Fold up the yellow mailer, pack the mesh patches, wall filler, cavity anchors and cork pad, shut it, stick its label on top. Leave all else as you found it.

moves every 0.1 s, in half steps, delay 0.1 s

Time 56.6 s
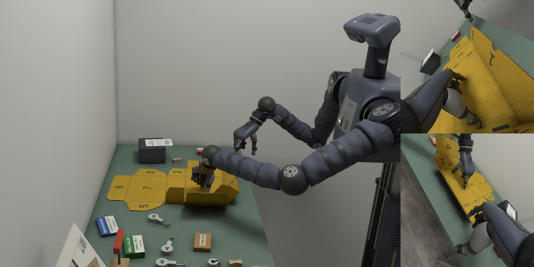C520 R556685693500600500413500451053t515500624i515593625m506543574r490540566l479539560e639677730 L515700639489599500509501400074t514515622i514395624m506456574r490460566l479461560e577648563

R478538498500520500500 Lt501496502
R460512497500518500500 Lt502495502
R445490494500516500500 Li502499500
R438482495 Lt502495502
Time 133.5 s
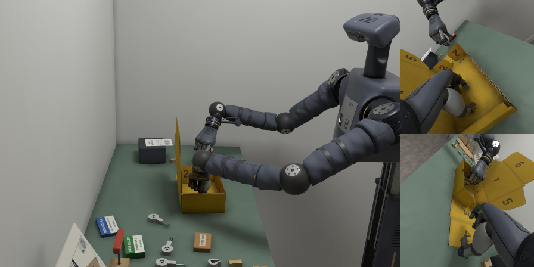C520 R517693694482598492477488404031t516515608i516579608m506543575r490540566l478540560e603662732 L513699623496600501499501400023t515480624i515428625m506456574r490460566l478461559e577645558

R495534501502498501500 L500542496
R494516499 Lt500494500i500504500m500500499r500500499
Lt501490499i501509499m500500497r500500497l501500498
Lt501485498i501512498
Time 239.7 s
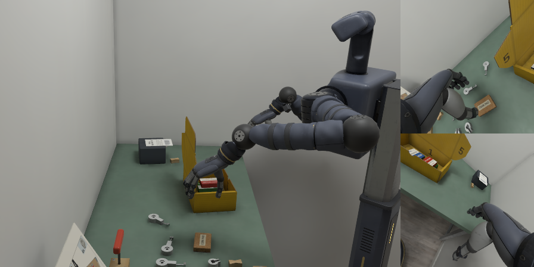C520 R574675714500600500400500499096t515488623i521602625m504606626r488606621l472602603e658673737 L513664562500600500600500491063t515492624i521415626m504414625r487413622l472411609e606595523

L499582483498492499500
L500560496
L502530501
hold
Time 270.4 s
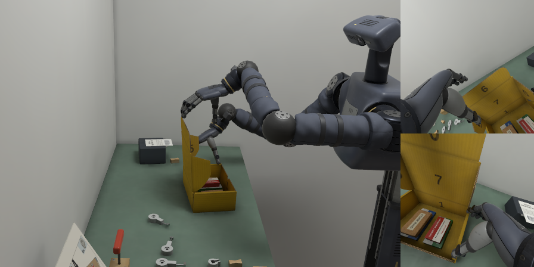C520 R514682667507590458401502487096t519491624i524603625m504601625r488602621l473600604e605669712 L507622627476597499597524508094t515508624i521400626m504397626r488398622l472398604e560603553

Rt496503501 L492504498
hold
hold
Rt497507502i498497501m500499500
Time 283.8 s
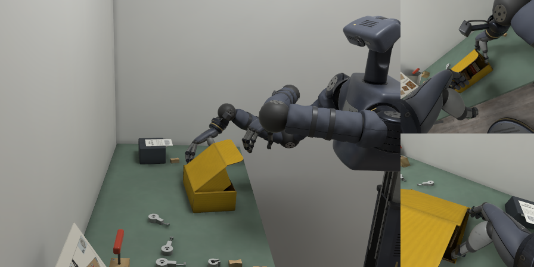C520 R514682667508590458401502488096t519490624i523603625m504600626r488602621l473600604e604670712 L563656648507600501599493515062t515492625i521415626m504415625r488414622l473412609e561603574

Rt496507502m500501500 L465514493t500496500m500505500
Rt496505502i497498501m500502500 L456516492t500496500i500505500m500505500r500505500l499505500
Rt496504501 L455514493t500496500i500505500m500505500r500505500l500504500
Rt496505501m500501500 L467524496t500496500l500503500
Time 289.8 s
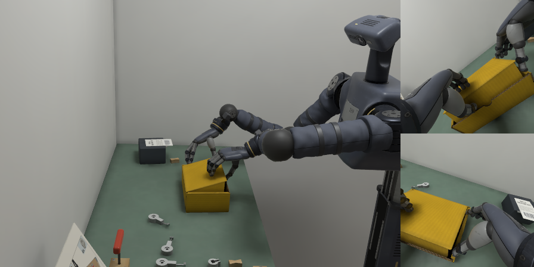C520 R513682667504590457400502495091t518493625i524598627m504601626r488602621l473600604e605670711 L527677630464593500593536500045t516482625i521423626m504422625r488423622l473421609e561617553

Lt499495499m500503500
L491508499i500502499
L504504498500498496500m500504500
L518500497e499496497
L525504497t500499500i500502500e499494502
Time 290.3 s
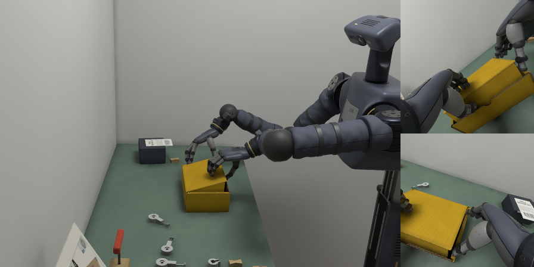C520 R513682667504590457400502495091t518493625i524598627m504601626r488602621l473600604e605670711 L528676630464593500593536501042t515480624i521423625m504422625r488423622l473421609e561617553

Rt497503501 L527512498499500495500t500504501m500505500
Ri497503499 L519522500
L509530501499500495500t500504500i500500501m500504499
L500532500500500496500i500499500
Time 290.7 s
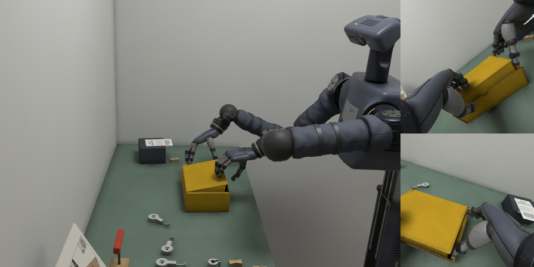C520 R513682667503590457400501495091t518493625i524598627m504601626r488602621l473600604e605670711 L535678629466594500594534501041t515481625i521425625m504424626r488423622l473421609e561617553

Rt497504501i496502499 L496528500500500496500i500499500m500503499
L495526501
Rt497503501 L495526501
L495520501499500497500m500501500
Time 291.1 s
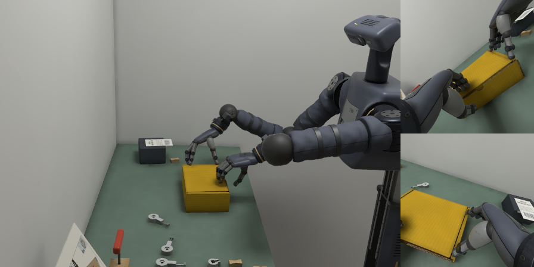C520 R513682667504590457400502495091t518493625i524597627m504601626r488602621l473600604e605670711 L536683629468595500595532501043t515483624i521424625m504426625r488423622l473421609e561621554

hold
Lm500499501
hold
Rt498507502i497501500m500496500r500492500l500495502 Lt500498500i500502500m500502501r500503500l500503500
R504530493t498518503i496495501m500493500 L493492500t500495500i500504500m500504501r500506500l500505500
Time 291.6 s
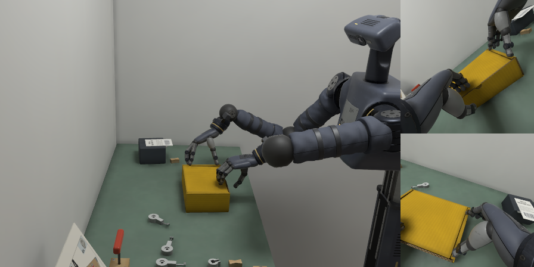C520 R513682667504590457400502495092t518492625i524597627m504601626r488602621l473600604e605670711 L536684629468595499595532501043t515483624i521424625m504426624r488423622l473421609e561622554

R504508493t499532502i496488502m500490500 L493468500i500504500l500505500e495474492
R500482493t499540500i496480502m500490500 L486448492502504497500t500496500i500504500m500505500r500506499l500505500e496458476
R498458496503500499500 L483442482502510497500t500497500i500504500m500505500r500506500l500505500e499452455
R493452515504502512500t501522495i499489499m500494499r499498500l499502499 L473456467503520495500t500497500i500504500m500505500r500506500l500505500e508456425
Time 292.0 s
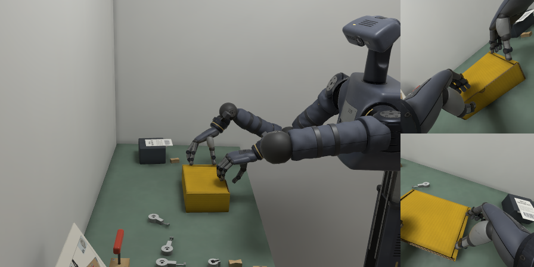C520 R513680666506590458400505495059t516516628i521589628m504591626r488595621l473592608e604670711 L535678629469595500595531500034t515478624i521429625m504430625r488429622l473427609e561617552

R490464539507504523500t502526486i500475492m500475496r499491500l499496501 L466476451504528493500t500496500i500504500m500505500r500505500l500505500e519462408
R491482546507504527500t498488499i501517497m500497500r500496500l499496501 L466490451506528494500t500496500i500504500m500505500r500506500l500505500
R494496529i501515499m500495501r500490500l499489500 L479496473504518498500t500496500i500504500m500505500r500506500l500505500
Ri501510500m500498501r500488500 Lt500496500i500504500m500505500r500505500l500505500
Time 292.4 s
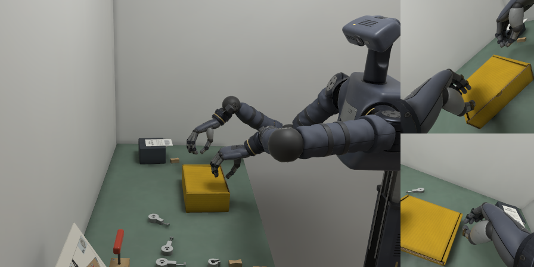C520 R511673672493592461400491497011t517545619i520569625m504573624r487589621l473586610e606669715 L528672620474596508595527484025t515474624i521434625m504436625r488436622l473433609e564609535

Ri500492499m500495500r500488500 Lt500496500i500504500m500505500r500506500l500505500
Ri500489500m500495500r500489500l500499499 Lt500496500i500504500m500505500r500506500l500505500
Rt501505500i500498500m500499500r500494500l500496500 Lt500496500i500504500m500505500r500506500l500505500
Rt502519496i500493499m500495499r500496500l500495500 L501502498t500496500i500504500m500505500r500505500l500505500
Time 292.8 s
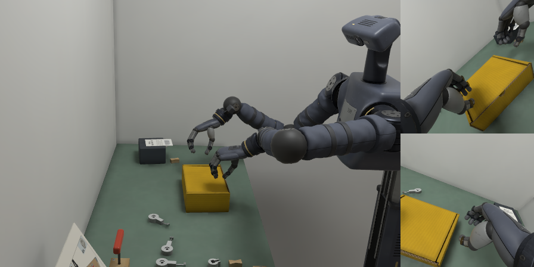C520 R511673674491592462401489497038t514523624i521578625m504573625r487576621l472579609e607669715 L528672620474596509594527481014t515470624i521438625m504442625r488444622l473439609e565609533

R498500508501500505500t500499500i500497500m500499500 L495498492501504498500t500495500i500505500m500505500l500505500
R493500524505502515500t501507498i500491499m500496499 L486496477502514497500t500495500i500505500m500504500l500505500
R489500540506502525500t499489502i500498501m500501501 L476494459503524495500t500495500i500505500
R488502551507502530500i500499500 L466494449504530493500t500495500i500505500
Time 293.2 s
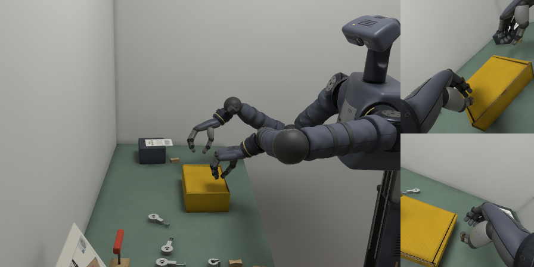C520 R510673676486592463401484498026t515530623i521572625m504570625r487572621l472574609e609669716 L526671618476597511594526477003t515464624i521444625m504448626r488449622l472446609e566608529

R484502556508504533500 L459492444507532493500t500495500i500504500e537466436
R482504560510504534500m500501500 L456492445507534493500t500495500i500503500e533460450
R483506562509504536500 L460494450504532493500t500492497i500505498m500502498
R483506562509504536500 L466494456504528493500t502480492i499512495m501506497
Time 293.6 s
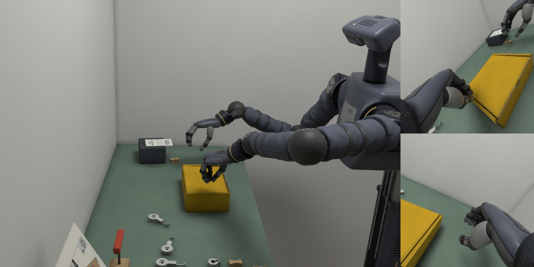C520 R506673688464588469408462498032t515523624i521571625m504570626r487572621l472574609e617671719 L518670607485597519587522457000t515459625i521448626m504449626r488449622l473447609e574601516

R484506561509504536500 L475494468505520496500t503477489i499514494m501506497
R482506560508504533500 L486494484503510499500t502485494i499510496m500504499
R482506560508504533500 Lt501495498i499505498m500501500
R482506557509504536500 Lt500501500i498502499m499500500
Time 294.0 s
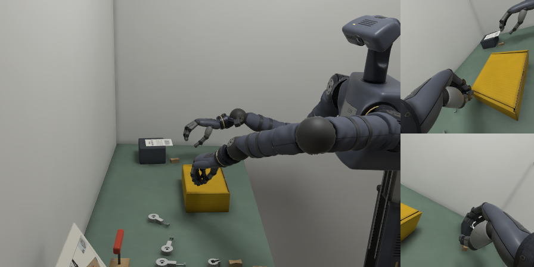C520 R501674701442578476420440497033t515523624i521571625m504571625r487572621l472574609e625670723 L513669600491597523581521445000t515455623i523449626m504451625r488449622l473447609e576593514

R482506552507504535500 Li499502499
R483504551507504530500e489400591 Lt500499499
R485504552507506527500e475396579 Lm501500500
R489504549506504525500 Lm501500500
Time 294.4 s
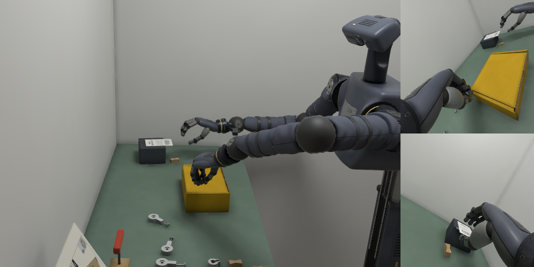C520 R497674713424563482437423494033t515523624i521571625m504571625r487572621l472574609e626657737 L513669600491597523581521445000t515458624i521448626m503451625r488449622l473447609e576593514

R490504543504502524500
R493502526504500516500
hold
R498500499
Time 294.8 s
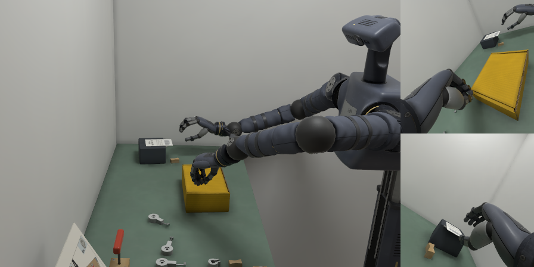C520 R494675722415550486450414492033t515523624i521571625m504571625r487572621l472574609e621648742 L513669600491597523581521445000t515458623i521448625m504451625r488449622l473447609e576593514

hold
R500500500
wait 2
L504498500
Li500503500
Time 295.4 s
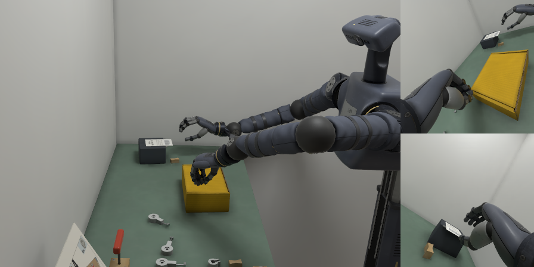C520 R494675723415550486450414492033t515523624i521571625m504571625r487572621l472574609e621648742 L513669600491597523581521445000t515458623i521448625m504451625r488449622l473447609e576593514

L503498499t500497500
hold
Lt501496500i499503499
Lt501496499
R491510499 Lt501497499
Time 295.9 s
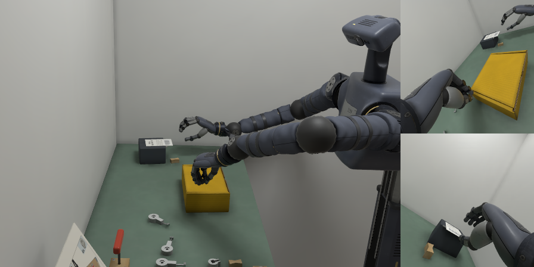C520 R494675723415550486450414492033t515523624i521571625m504571625r487572621l472574609e621648742 L514668600491597523581521445000t515458624i522449626m504450625r488449622l473447609e576593513

R479524496
R466534494 Lt500498499i500503499
R458538493
R456530492 Lt500497499
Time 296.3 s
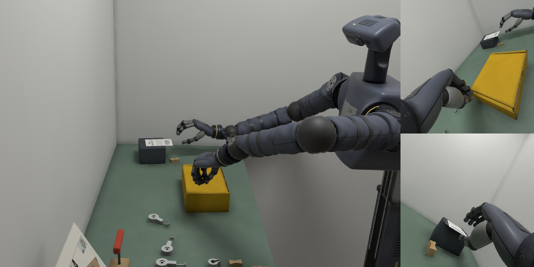C520 R490679722415550486450414492033t515523624i521571625m504571625r487572621l472574609e616650739 L514668600491597523581521445000t515458624i521449626m504450625r488449622l473447609e576593513

R458516493
R464506494
R468502495
R477500495502500501500
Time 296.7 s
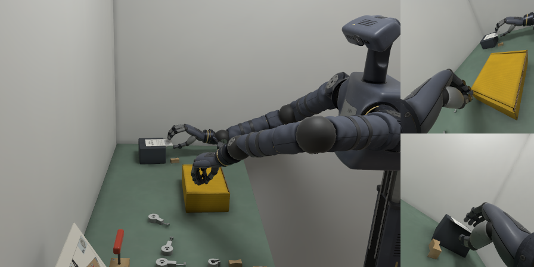C520 R481684720415550486450414492033t515523624i521571625m504571625r487572621l472574609e606652733 L514668600491597523581521445000t515458624i521449626m504450625r488449622l473447609e576593513

R489500498
R499500502500500500500
hold
Rt500501500m500499500l500499500
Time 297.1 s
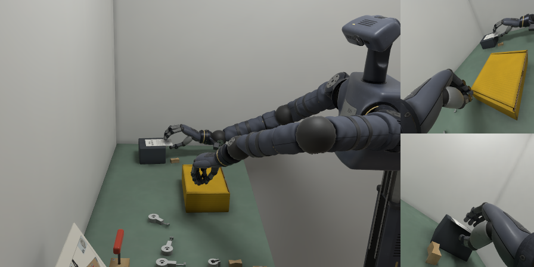C520 R478684720415550486451413492033t515523624i521571625m504571625r487572621l472574609e603652731 L514668600491597523581521445000t515458624i521449626m504450625r488449622l473447609e576593513

Rt500505500i500496500m500495500r500495500l500495500
Rl500495500
Rt500505500i500496500m500495500r500495500l500495500
Rt500504500i500496500m500495500r500495500l500495500
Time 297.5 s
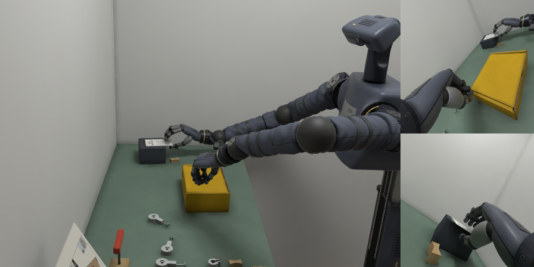C520 R478684720415550486451413492026t515526624i521568625m504567626r487568621l472570609e603652731 L514668600491597523581521445000t515458624i521449626m504450625r488449622l473447609e576593513

Rt500504500i500496500m500495500r500495500l500495500
Rt500504500i500496500m500494500r500495500l500495500
Rt500504500i500496500m500494500r500495500l500495500
Rt500504500i500496500m500494500r500495500l500495500
